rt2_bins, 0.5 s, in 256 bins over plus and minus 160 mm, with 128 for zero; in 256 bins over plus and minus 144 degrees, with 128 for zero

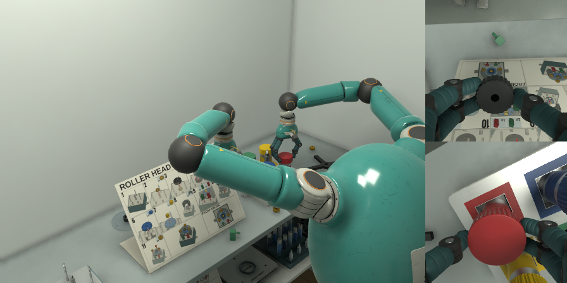R 493 -100 134, 0 0 -100, 23 97 0, 50, tips 0 -34 145, 12 33 147, -12 32 147. L 379 263 221, 0 0 -100, -7 100 0, 29, tips 0 24 145, 12 -23 146, -12 -22 146. Base. Camera -626 894 979, 76 -45 -46, -52 -85 -4

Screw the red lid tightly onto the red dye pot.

0 128 128 128 128 128 139 133 128 111 131 128 143 130 128 143 130 128 128 128 128 128 128 227 128 128 128 128 128 128 128 128 128 128 128 128
